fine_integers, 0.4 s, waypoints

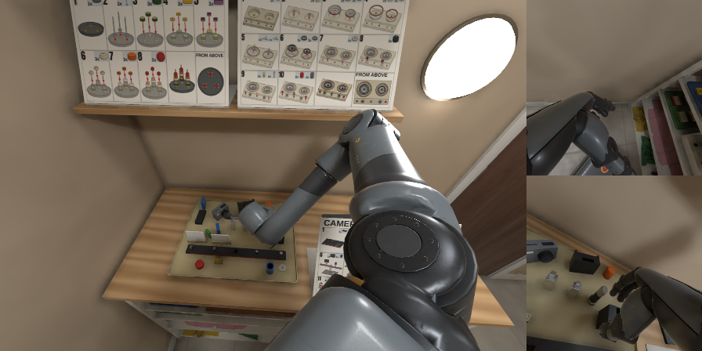R 463 -331 994, 1 1 -100, 50 -87 -1, 49, tips 17 14 124, 27 80 125, 6 80 125, -13 40 67. L 245 303 725, 26 -76 -60, -49 -64 59, 96, tips 17 13 122, 29 -106 123, 6 -107 125, -18 -107 121. Base. Head -40 42. Camera 114 -54 1655, 57 -48 -67, -64 -77 0
46280,-33130,99359,-30250,-8031,-145,4947,1677,1389,12372,2654,7981,12508,560,7991,12466,-1310,4017,6668,24516,30330,72532,22304,-4626,5822,9600,1692,1269,12194,2906,-10602,12347,560,-10694,12458,-1799,-10701,12100,0,0,0,-6968,7317

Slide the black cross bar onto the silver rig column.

48521,-22064,95527,-28824,-12224,-90,4978,1685,1379,12371,2689,7998,12511,560,7997,12462,-1315,4033,6649,24525,30316,72547,22295,-4626,5824,9600,1692,1269,12194,2906,-10599,12348,560,-10691,12459,-1799,-10702,12099,-2,-3,-4,-6959,7317
